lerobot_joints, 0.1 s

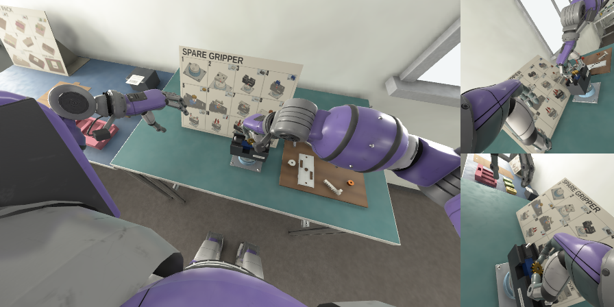R joints 72 33 -85 118 39 -65 44, 381 22 962, -1 -3 -100, 71 70 -3, 13, tips 17 26 107, 18 64 108, 6 44 68, -10 41 60. L joints -12 47 25 126 83 -58 -33, 355 274 1027, 26 -23 -94, -71 61 -35, 74, tips 15 -2 125, 21 -91 126, 4 -92 125, -13 -92 122. Torso joints 525. Base. Head 15 61. Camera 85 17 1402, 47 13 -87, 26 -97 0
{"right_j1.pos": 71.6, "right_j2.pos": 33.1, "right_j3.pos": -84.5, "right_j4.pos": 118.2, "right_j5.pos": 39.3, "right_j6.pos": -65.5, "right_j7.pos": 43.7, "right_grip.pos": 13, "right_thumb_x.pos": 17.3, "right_thumb_y.pos": 26.5, "right_thumb_z.pos": 106.5, "right_index_x.pos": 17.9, "right_index_y.pos": 63.8, "right_index_z.pos": 108.1, "right_middle_x.pos": 6.3, "right_middle_y.pos": 44.2, "right_middle_z.pos": 67.9, "right_ring_x.pos": -9.9, "right_ring_y.pos": 41.4, "right_ring_z.pos": 59.7, "left_j1.pos": -12.2, "left_j2.pos": 47.1, "left_j3.pos": 24.8, "left_j4.pos": 126.1, "left_j5.pos": 83.2, "left_j6.pos": -57.6, "left_j7.pos": -32.5, "left_grip.pos": 77, "left_thumb_x.pos": 14.7, "left_thumb_y.pos": -2.1, "left_thumb_z.pos": 124.6, "left_index_x.pos": 21.4, "left_index_y.pos": -91.3, "left_index_z.pos": 125.8, "left_middle_x.pos": 3.5, "left_middle_y.pos": -91.5, "left_middle_z.pos": 125.3, "left_ring_x.pos": -12.6, "left_ring_y.pos": -92.3, "left_ring_z.pos": 121.8, "t1.pos": 524.6, "forward.pos": 0.0, "left.pos": 0.0, "turn_left.pos": 0.0, "pan.pos": 15.0, "tilt.pos": 61.0}

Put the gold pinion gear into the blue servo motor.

{"right_j1.pos": 71.0, "right_j2.pos": 33.1, "right_j3.pos": -84.8, "right_j4.pos": 117.7, "right_j5.pos": 38.6, "right_j6.pos": -64.9, "right_j7.pos": 43.6, "right_grip.pos": 9, "right_thumb_x.pos": 16.6, "right_thumb_y.pos": 28.1, "right_thumb_z.pos": 105.2, "right_index_x.pos": 17.7, "right_index_y.pos": 60.0, "right_index_z.pos": 106.4, "right_middle_x.pos": 6.3, "right_middle_y.pos": 44.3, "right_middle_z.pos": 67.6, "right_ring_x.pos": -9.9, "right_ring_y.pos": 41.4, "right_ring_z.pos": 59.3, "left_j1.pos": -12.2, "left_j2.pos": 47.1, "left_j3.pos": 24.8, "left_j4.pos": 126.1, "left_j5.pos": 83.2, "left_j6.pos": -57.6, "left_j7.pos": -32.6, "left_grip.pos": 77, "left_thumb_x.pos": 15.5, "left_thumb_y.pos": -1.8, "left_thumb_z.pos": 124.7, "left_index_x.pos": 20.9, "left_index_y.pos": -91.8, "left_index_z.pos": 125.8, "left_middle_x.pos": 3.5, "left_middle_y.pos": -91.8, "left_middle_z.pos": 125.2, "left_ring_x.pos": -12.6, "left_ring_y.pos": -92.2, "left_ring_z.pos": 121.8, "t1.pos": 524.6, "forward.pos": 0.0, "left.pos": -0.1, "turn_left.pos": 0.0, "pan.pos": 15.0, "tilt.pos": 61.0}
